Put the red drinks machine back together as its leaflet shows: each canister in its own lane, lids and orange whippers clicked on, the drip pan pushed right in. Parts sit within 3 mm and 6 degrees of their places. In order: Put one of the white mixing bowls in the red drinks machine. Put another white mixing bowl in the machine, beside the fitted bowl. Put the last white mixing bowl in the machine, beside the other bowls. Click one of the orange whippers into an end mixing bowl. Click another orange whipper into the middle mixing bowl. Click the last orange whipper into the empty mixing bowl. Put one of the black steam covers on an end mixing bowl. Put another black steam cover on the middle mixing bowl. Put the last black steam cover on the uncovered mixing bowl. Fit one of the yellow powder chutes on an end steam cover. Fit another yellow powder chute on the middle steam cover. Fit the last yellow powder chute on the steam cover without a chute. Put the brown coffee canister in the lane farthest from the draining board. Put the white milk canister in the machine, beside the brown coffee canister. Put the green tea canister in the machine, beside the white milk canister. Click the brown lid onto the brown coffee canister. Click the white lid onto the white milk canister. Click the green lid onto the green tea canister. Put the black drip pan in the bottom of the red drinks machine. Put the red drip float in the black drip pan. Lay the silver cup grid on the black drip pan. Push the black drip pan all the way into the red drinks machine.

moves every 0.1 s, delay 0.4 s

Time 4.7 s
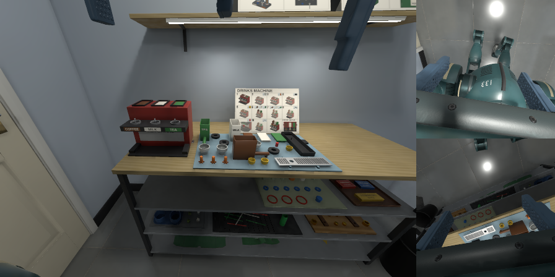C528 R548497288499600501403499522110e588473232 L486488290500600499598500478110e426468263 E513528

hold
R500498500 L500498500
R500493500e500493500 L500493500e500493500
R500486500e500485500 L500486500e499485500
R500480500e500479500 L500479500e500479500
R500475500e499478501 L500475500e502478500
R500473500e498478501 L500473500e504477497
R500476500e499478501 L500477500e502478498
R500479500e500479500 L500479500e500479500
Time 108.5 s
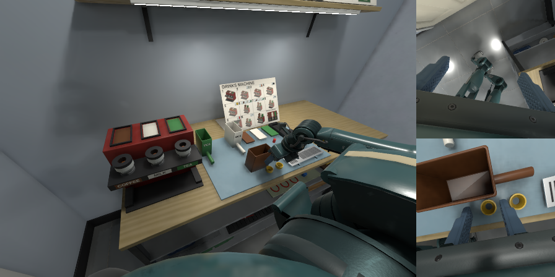C538 R566612355486594532593501537045e618546278 L371545236501600500528500596110e378521168 E466538

R500510500
hold
hold
R500500500500500500460
R500500500500500500460
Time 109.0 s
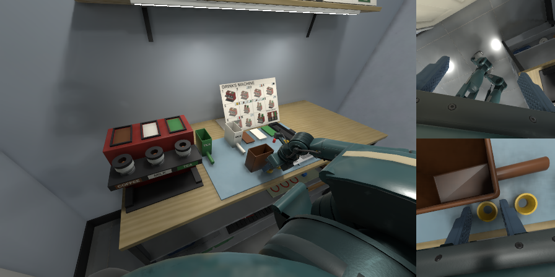C538 R566622355486594532593501537045e617546281 L371545236501600500528500596110e378521168 E466538

R500500500500500500460
R500500500500500500465
hold
hold
R500497500
R500485500
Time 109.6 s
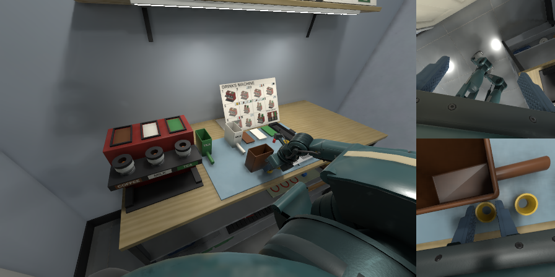C538 R566622355486594532593501537031e617546281 L371545236501600500528500596110e378521168 E466538

R500471500
R500463500e502502490
R499463500e501503493
R499463501e501502495
R500466501e501500497
R500478500
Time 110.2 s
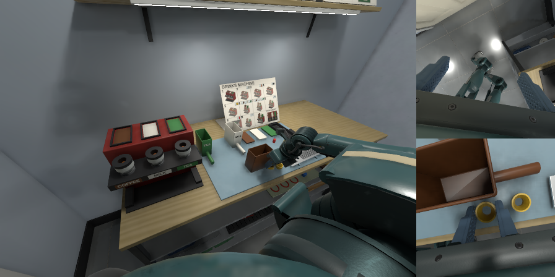C538 R566612355486593533593501537031e618546278 L371545236501600500528500596110e378521168 E466538

hold
hold
hold
hold
R499483500
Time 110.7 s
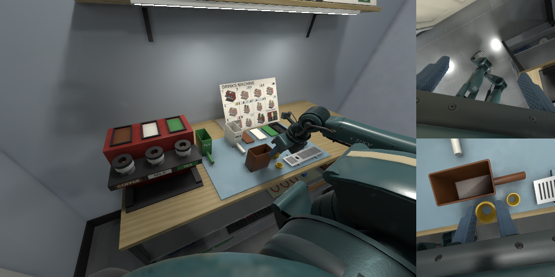C538 R566598355486594532593501538031e618546276 L371545236501600500528500596110e378521168 E466538

R495467500
R483463497e498500512
R469468494
R458474492
R452481490
R450484489
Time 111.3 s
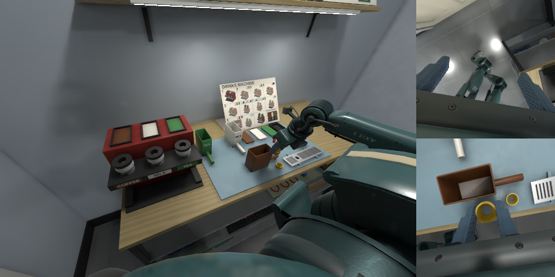C538 R565589355486593533593501538031e618546279 L371545236501600500528500596110e378521169 E466538

R450484489
R449484489500500501500
R449484489
R449485489
R449486489e462480543
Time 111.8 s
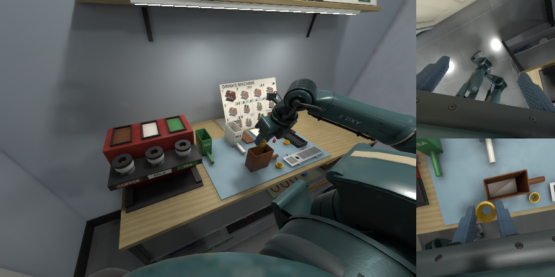C538 R541577350486594532593501538031e612540298 L371544236501600500528500596110e378521169 E466538

R449488489e458477540
R448488489e453476537
R448490489e450477532
R448491489e447479527
R447493489e445482523
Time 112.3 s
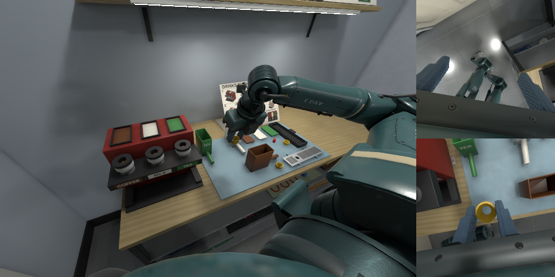C538 R514569344486594532593501538031e593530321 L371544236501600500528500596110e378521168 E466538

R447494489
R448496488
R448497488
R447498489
R447499489
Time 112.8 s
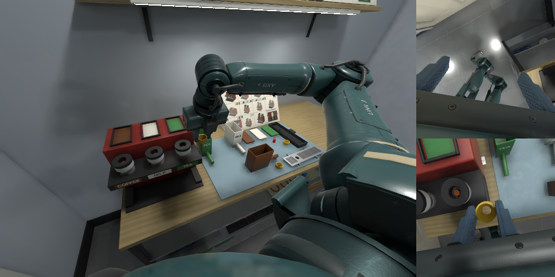C538 R487565338486594532593501537031e565520335 L371545236501600500528500596110e378521168 E466538

R448499489
R447500488e447493492
R447500488
R450501489
R459507492
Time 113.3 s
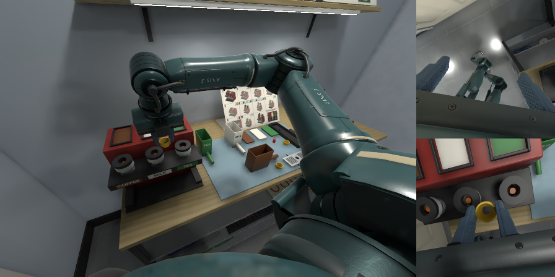C538 R459564332486594531593501537031e535516338 L371545236501600500528500596110e378521168 E466538

R470512494
R484510497
hold
hold
hold
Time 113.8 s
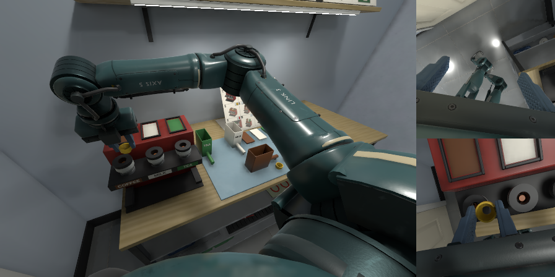C538 R434566326486594531593501537031e512516332 L371545236501600500528500596110e378521168 E466538

hold
R500503500
R501506499
R501510499500500499500
R500511500
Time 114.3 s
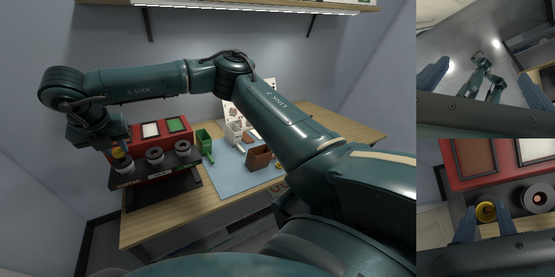C538 R431567326485594531593502538031e511517331 L371545236501600500528500596110e378521168 E466538

R500512500
R500511500
R500507500
hold
hold
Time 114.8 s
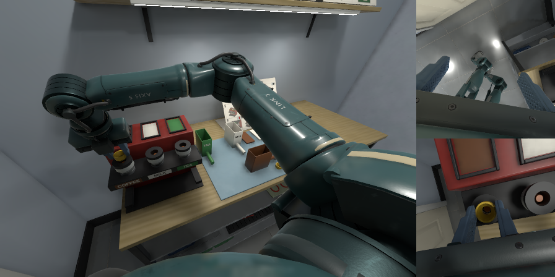C538 R431572325486594531593501538031e510519331 L371545236501600500528500596110e378521168 E466538

R500501500500500500514
hold
hold
hold
R501491500
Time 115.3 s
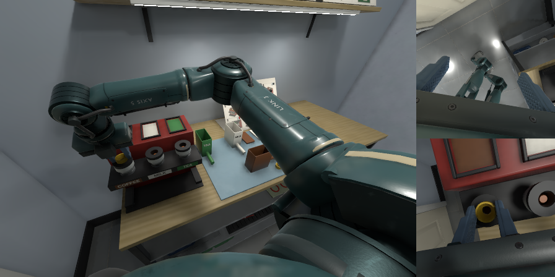C538 R431574325486594532593501538031e510520332 L371545236501600500528500596110e378521168 E466538

R502475500
R513471503499499500500
R534483508499497499500
R549496513499495499500
R554500513498495499500
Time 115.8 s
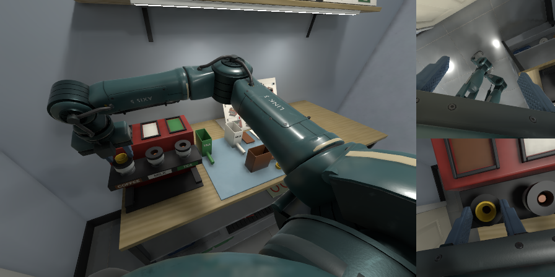C538 R432569325486594531593501538045e511518331 L371545236501600500528500596110e378521168 E466538

R554500512498495498500
R555500512498494498500
R555501513498494498500e558504501
R555502513498495498500
R554503512498495498500
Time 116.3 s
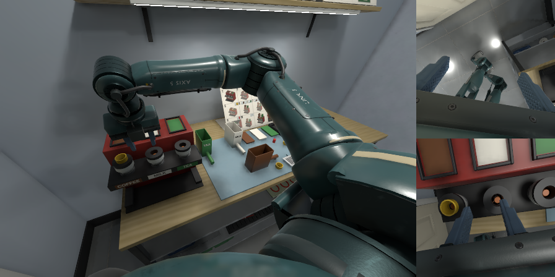C538 R455565331485595528589501545045e535517338 L371545236501600500528500596110e378521168 E466538

R554504513498494498500
R555507513498494498500
R555508513498495498500
R553509512499495498500
R553511512499495498500
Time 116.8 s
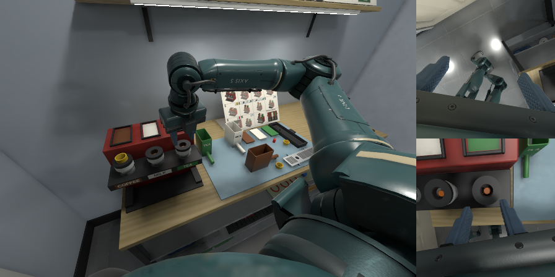C538 R484566338484596524584500554045e566522336 L371545236501600500528500596110e378521168 E466538

R552513512498495498500
R552515512498495498500
R552517512499495499500
R552518512499495499500
R550519512498495498500
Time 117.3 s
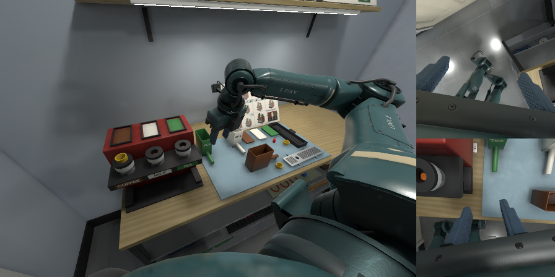C538 R512571344485597520579500562045e593531321 L371545236501600500528500596110e378521168 E466538

R550521512498495498500
R550521511499495499500e518511466
R551521511499495499500e515512468
R550521512499494499500
R550522512499494498500
